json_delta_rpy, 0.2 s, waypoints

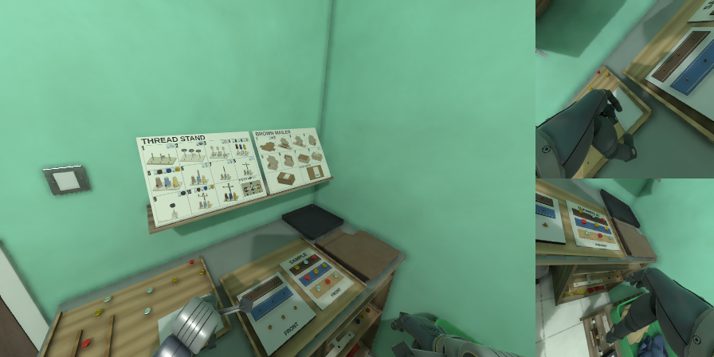R 345 -364 107, 5 -4 -100, 95 -31 6, 96, tips 15 -12 123, 21 106 124, 4 106 125, -13 107 122, -28 104 102. L 481 112 55, 0 0 -100, -97 -23 0, 30, tips 16 -16 107, 16 -78 107, 7 -44 74, -10 -40 66, -21 -39 59. Base. Camera 125 -10 635, 94 -10 -33, -10 -99 0

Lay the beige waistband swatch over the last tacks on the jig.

{"right": {"position": {"x": 0.0, "y": 0.0, "z": -0.1}}, "left": {"position": {"x": -11.8, "y": 51.2, "z": -0.4}, "rotation": {"roll": 0.0, "pitch": 0.0, "yaw": 6.0}, "thumb": {"thumb_x": -0.4, "thumb_y": 0.4, "thumb_z": 0.6}, "index": {"index_x": -0.3, "index_y": 0.1, "index_z": -0.2}, "middle": {"middle_x": 0.0, "middle_y": 0.0, "middle_z": 0.1}, "ring": {"ring_x": 0.0, "ring_y": 0.1, "ring_z": 0.0}, "little": {"little_x": 0.3, "little_y": -0.1, "little_z": -0.1}}}
